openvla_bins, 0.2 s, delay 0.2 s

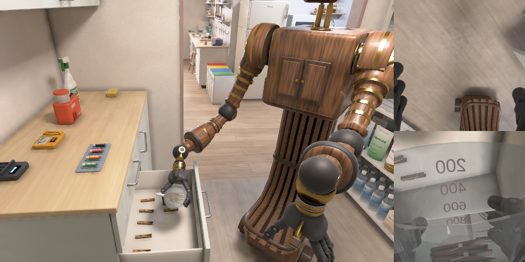R -90 308 1080, -6 88 -46, 99 1 -10, 73, tips 0 -49 145, 23 42 146, 0 42 147, -23 43 147. L 243 296 615, -2 89 46, -77 -31 56, 126, tips 0 76 145, 23 -74 147, 0 -74 147, -23 -74 147. Camera 922, 2 -89 -46

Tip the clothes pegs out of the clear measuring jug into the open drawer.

126 127 122 128 131 124 117 128 133 127 128 125 128 128 125 127 128 125 127 128 128 128 128 128 128 255 128 128 128 128 128 128 128 128 128 128 128 128
